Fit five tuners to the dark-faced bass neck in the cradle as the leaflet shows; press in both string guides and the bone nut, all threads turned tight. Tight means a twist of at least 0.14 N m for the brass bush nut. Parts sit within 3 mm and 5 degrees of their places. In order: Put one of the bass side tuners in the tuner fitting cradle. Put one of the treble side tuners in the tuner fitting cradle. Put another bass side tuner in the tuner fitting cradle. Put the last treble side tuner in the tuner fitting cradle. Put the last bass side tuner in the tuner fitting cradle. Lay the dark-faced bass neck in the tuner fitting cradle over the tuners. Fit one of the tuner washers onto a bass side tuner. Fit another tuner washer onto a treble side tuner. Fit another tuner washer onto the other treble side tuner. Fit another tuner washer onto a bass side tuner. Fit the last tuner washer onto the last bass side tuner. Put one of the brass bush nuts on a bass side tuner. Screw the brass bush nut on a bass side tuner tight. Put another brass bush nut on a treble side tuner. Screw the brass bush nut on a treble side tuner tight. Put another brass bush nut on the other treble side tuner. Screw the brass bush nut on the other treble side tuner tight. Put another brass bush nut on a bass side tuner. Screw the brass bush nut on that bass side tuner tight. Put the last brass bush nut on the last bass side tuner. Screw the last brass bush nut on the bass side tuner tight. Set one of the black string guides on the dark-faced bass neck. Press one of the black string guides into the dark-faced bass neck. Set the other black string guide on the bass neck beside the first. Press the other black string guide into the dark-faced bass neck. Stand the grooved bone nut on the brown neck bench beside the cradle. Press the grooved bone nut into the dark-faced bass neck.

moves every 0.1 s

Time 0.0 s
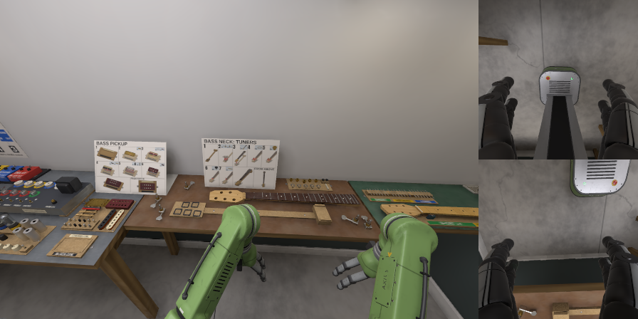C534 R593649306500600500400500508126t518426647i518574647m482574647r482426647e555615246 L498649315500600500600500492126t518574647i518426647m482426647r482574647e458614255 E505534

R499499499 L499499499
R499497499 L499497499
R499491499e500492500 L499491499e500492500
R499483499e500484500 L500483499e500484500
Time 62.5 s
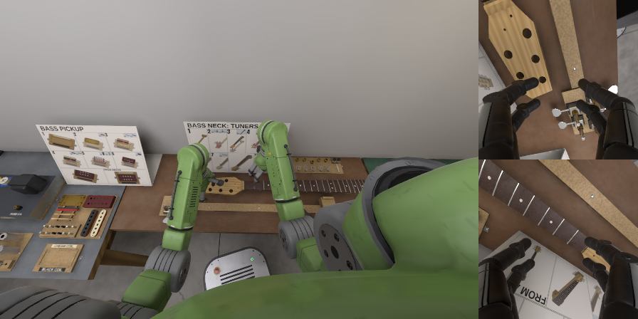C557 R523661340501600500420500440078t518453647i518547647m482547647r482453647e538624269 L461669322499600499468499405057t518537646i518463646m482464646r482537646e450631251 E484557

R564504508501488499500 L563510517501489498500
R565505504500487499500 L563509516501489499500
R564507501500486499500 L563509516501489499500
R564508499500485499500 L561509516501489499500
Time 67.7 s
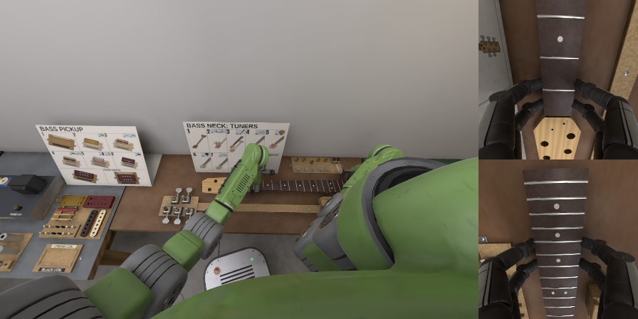C557 R626686335500600500499500400061t518461646i518539646m482538646r482462646e569620283 L511686336500600500499500400041t518529646i518472646m482473646r482528646e470625270 E484557

Re501515501 Le501497501
hold
hold
hold
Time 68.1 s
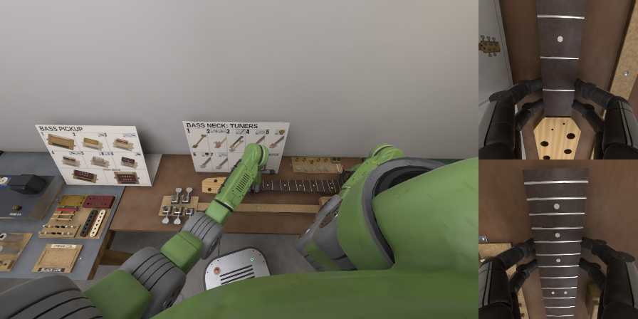C557 R626685335500600500499500400061t518461646i518539646m482538646r482462646e569624283 L511685336500600500499500400041t518529646i518472646m482473646r482528646e470624270 E484557

R499486499 L500487499
R498472499 L500473499
R498460498 L499459499
R495456496 L496455496
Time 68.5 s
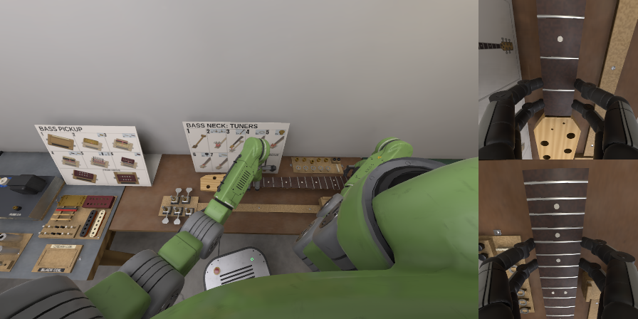C557 R626676334500600500499500400061t518461646i518539646m482538646r482462646e569622282 L511677336500600500499500400041t518529646i518472646m482473646r482528646e470623270 E484557

R486460490e494495496 L487459491
R474470484 L475469485
R464484479 L465483480
R459495476 L460494477
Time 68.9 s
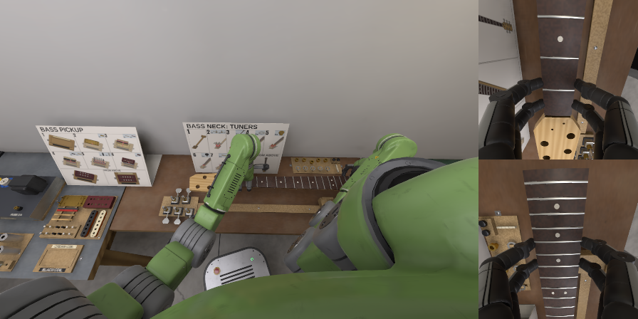C557 R615665328501600500499500400061t518461646i518539646m482538646r482462646e562622277 L500665330501600501499501400041t518529646i518472646m482473646r482528646e465624265 E484557

R457499475 L458500476
R458500475 L459500476
R459501475 L460500477
R459502476 L460501477499500501500
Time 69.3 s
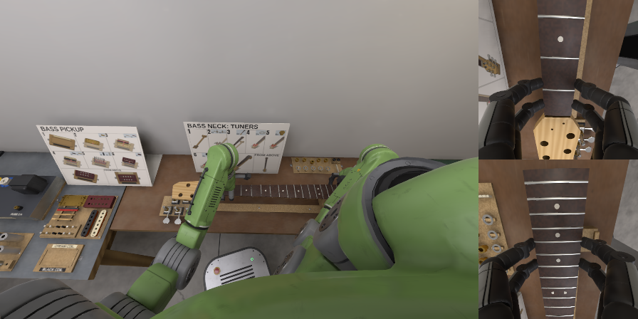C557 R600665319501600501498501400061t519461646i518539646m482538646r482462646e549625265 L485666322501600501499501400041t518529646i518472646m482473646r482528646e456628254 E484557

R459502476499500501500 L460501477
R461501477 L462500478
R468501481 L469500482
R476501485500500501500 L477500486
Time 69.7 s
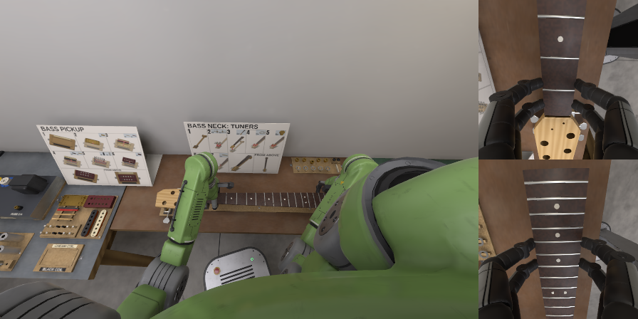C557 R583666310501600500498500400061t519461646i518539646m482538646r482462646e538626253 L469667313501600500498500400041t518529646i518472646m482473646r482528646e450629243 E484557

R487500492 L488499492
L496499497500500500500
R500499500
L501498500
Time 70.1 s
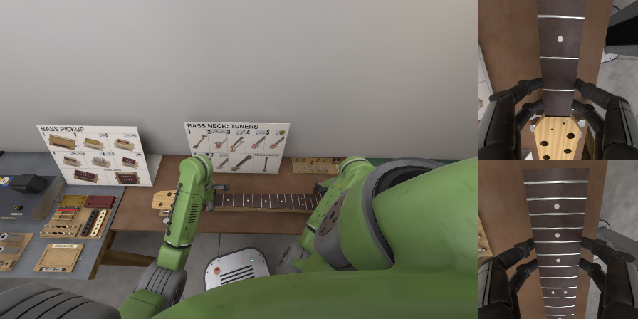C557 R581667309500600500498500400061t519461646i518539646m482538646r482462646e536626251 L466667312501600500498500400041t518529646i518472646m482473646r482528646e449630241 E484557

R500499499 L501499499
R500502499500500499500 L501505499
R500505499500500498500 L501512499500500499500e499503498
R499506500501500498500 L500514499500500498500
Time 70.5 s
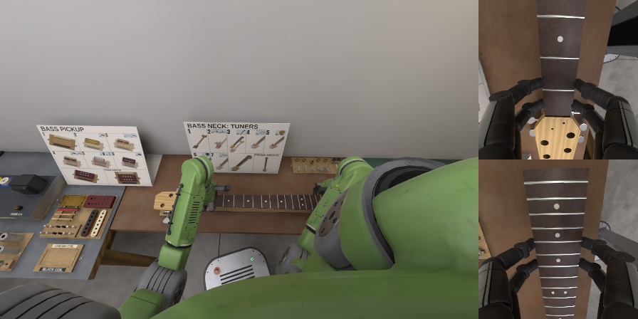C557 R582668309502600500498500400061t519461646i518539646m482538646r482462646e536627250 L467671312501600500498500400041t518529646i518472646m482473646r482528646e449630240 E484557

R499505499501500498500 L500512499501500497500
R499503499 L500507499501500498500
R499502499 L500503499
R500501499 L501500499
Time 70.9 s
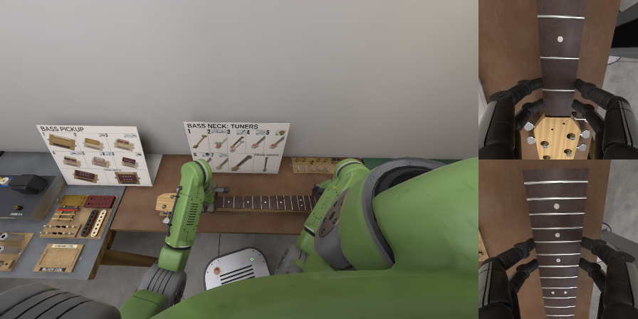C557 R581670309503600500498500400061t519461646i518539646m482538646r482462646e535628249 L467674312503600500498500400041t518529646i518472646m482473646r482528646e448632239 E484557

hold
R500499500 L501500499
R499499501 L500500500
L499500500
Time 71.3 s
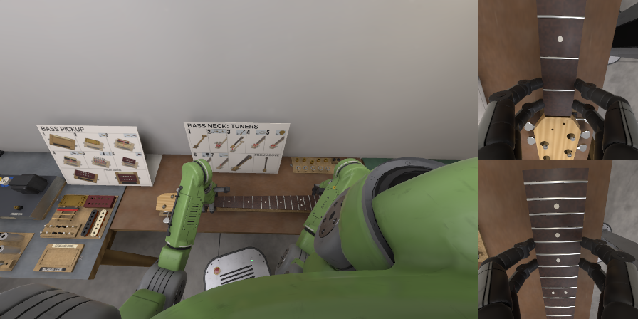C557 R582671310503600500498500400061t519461646i518539646m482538646r482462646e535629250 L467674312503600500498500400041t518529646i518472646m482473646r482528646e448632240 E484557

R498499499
R498499498 L499500498
R498499497 L499501497
R499499496 L499501496
